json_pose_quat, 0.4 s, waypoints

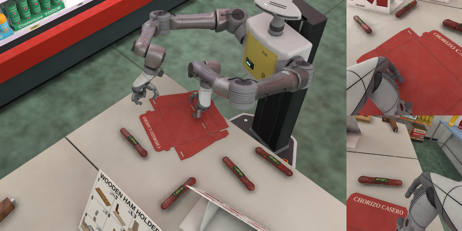R 695 -79 141, -15 28 -95, 93 -29 -24, 32, tips 14 17 124, 16 83 124, 7 47 80, -11 44 71. L 488 -20 31, 24 -44 -87, -28 -88 37, 31, tips 14 -18 124, 16 -83 124, 7 -47 80, -11 -44 71. Base. Camera 1235 1050 1512, -33 -55 -76, -86 51 0
{"right": {"position": [0.695, -0.079, 0.141], "rotation": [0.161, -0.802, -0.575, -0.019], "gripper": 0.032, "thumb": [0.014, 0.017, 0.124], "index": [0.016, 0.083, 0.124], "middle": [0.007, 0.047, 0.080], "ring": [-0.011, 0.044, 0.071]}, "left": {"position": [0.488, -0.020, 0.031], "rotation": [0.213, 0.959, -0.115, 0.148], "gripper": 0.031, "thumb": [0.014, -0.018, 0.124], "index": [0.016, -0.083, 0.124], "middle": [0.007, -0.047, 0.080], "ring": [-0.011, -0.044, 0.071]}, "base": [0.000, 0.000, 0.000]}

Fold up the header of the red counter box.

{"right": {"position": [0.721, -0.044, 0.048], "rotation": [0.133, -0.746, -0.644, 0.108], "gripper": 0.029, "thumb": [0.014, 0.020, 0.124], "index": [0.017, 0.079, 0.123], "middle": [0.007, 0.048, 0.081]}, "left": {"rotation": [0.214, 0.959, -0.116, 0.147], "gripper": 0.029, "thumb": [0.014, -0.020, 0.124], "index": [0.017, -0.078, 0.123], "middle": [0.007, -0.047, 0.079], "ring": [-0.010, -0.043, 0.072]}}
